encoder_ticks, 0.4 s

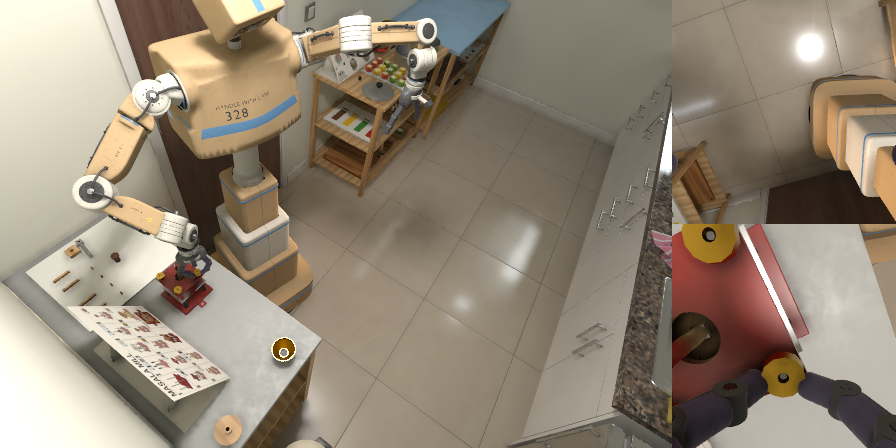R joints 43 58 -72 102 -70 -28 47, 286 -377 142, 0 0 -100, 21 98 0, 16, tips 0 -17 145, 0 15 145. L joints 126 -13 104 92 84 34 -77, 387 414 504, 0 0 -100, 0 -100 0, 126, tips 0 75 146, 0 -74 147. Torso joints 744. Base. Camera 1000 -517 1305, -41 45 -79, 64 76 10
2536,2710,1228,3208,1249,1733,2583,16,0,-17,145,0,15,145,3477,1900,3230,3094,3002,2437,1177,126,0,75,146,0,-74,147,744,0,0,2048

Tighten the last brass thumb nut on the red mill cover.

2536,2710,1229,3206,1249,1735,2580,0,0,9,131,0,-21,123,3477,1901,3231,3093,3002,2437,1178,126,0,75,146,0,-74,147,744,0,0,2048
